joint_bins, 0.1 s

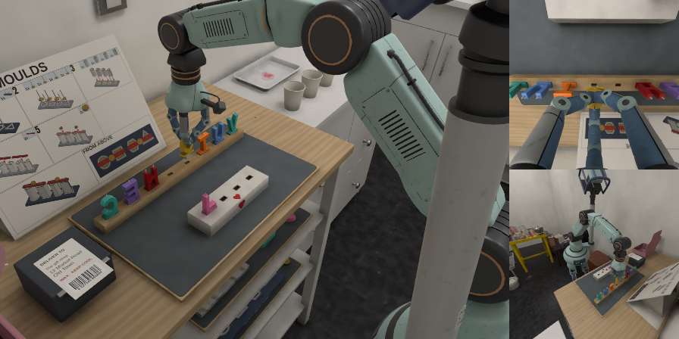R joints -15 35 67 -3 69 -62, 569 151 108, 0 0 -100, 22 98 0, 4, tips 0 -5 146, 4 2 144, -17 11 146. Torso joints 227. Base. Camera -165 550 691, 60 -49 -63, -60 -80 5

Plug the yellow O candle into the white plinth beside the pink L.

127 119 136 128 129 129 3 128 128 128 128 128 128 128 128 128 128 128 128 128
